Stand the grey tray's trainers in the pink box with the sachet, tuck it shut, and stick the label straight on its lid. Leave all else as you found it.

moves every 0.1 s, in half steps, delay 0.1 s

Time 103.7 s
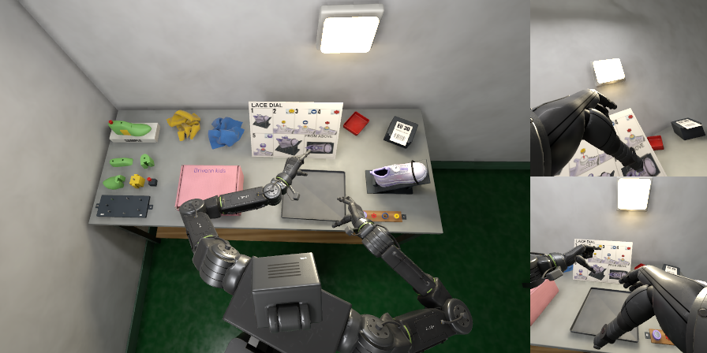C568 R547759321441578518529500596081t513489603i518590604m503589605r490590602l477586587e615746238 L524772375566561543486566426060t513510603i513412604m505463562r492466556l482467550e418758321

B504493494
B510485488
B516476480
Rl499502499 B521467472
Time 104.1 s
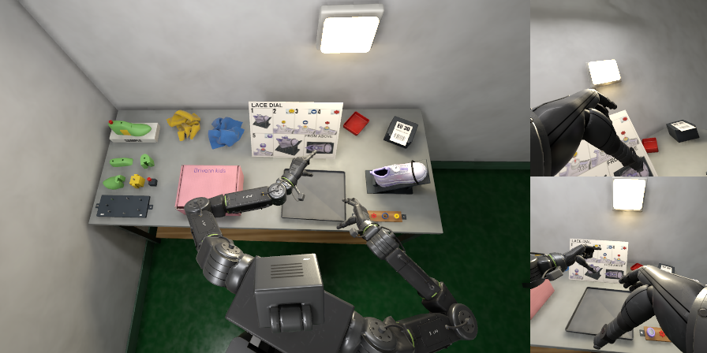C568 R551759320442579520531500595081t513489603i518590604m503589605r490590602l477586587e620746234 L530772375568561541485566427060t513510603i513412604m505463562r492466556l482467550e425758323

B525460466
B529454461
B531449457
B533445454
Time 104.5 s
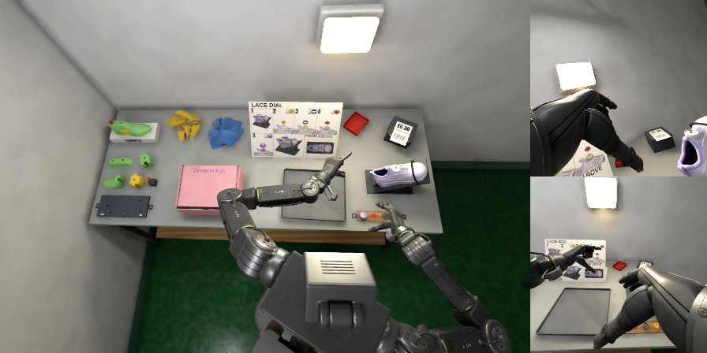C568 R582760315444579525541500591081t513489603i518590604m503589605r490590602l476588586e640746223 L566772372571561534477566429060t513510603i513412604m505463562r492466556l482467550e455758331

B534444452
B534444452
B533445454
B531447456
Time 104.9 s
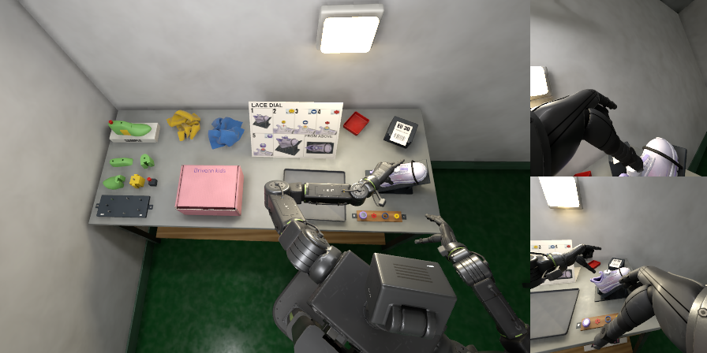C568 R621759304448579533553500584081t513489603i518590604m503589605r490590602l476588586e665746204 L614772362575561524467566433060t513510603i513412604m505463562r492466556l482467550e498758337

B529452460
R494498497 B525459465
B521466471
B517474477
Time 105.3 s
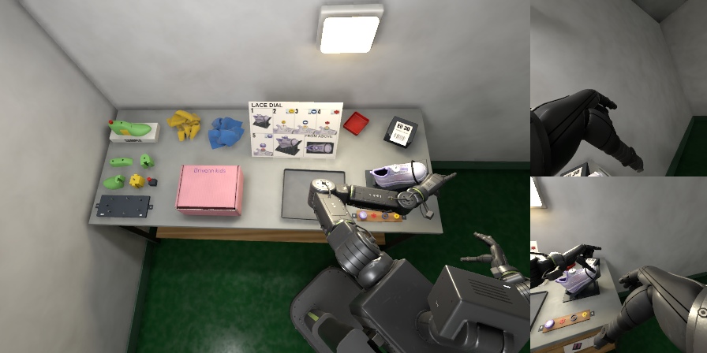C568 R654760288452578540563500577081t513489603i518590604m503589605r490590602l476588586e685746184 L654772347578561515459566437060t513510603i513412604m505463562r492466556l482467550e535758337

B511483485
B505492493
hold
hold
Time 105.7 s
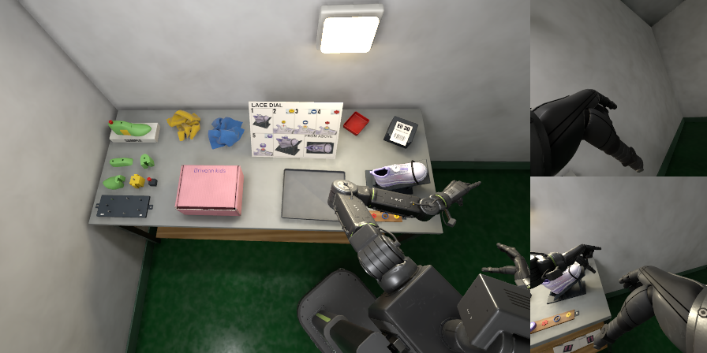C568 R667760281454578542567500574081t513489603i518590604m503589605r490590602l476588586e692746176 L669772340578561511456566439060t513510603i513412604m505463562r492466556l482467550e550758336

hold
hold
hold
hold
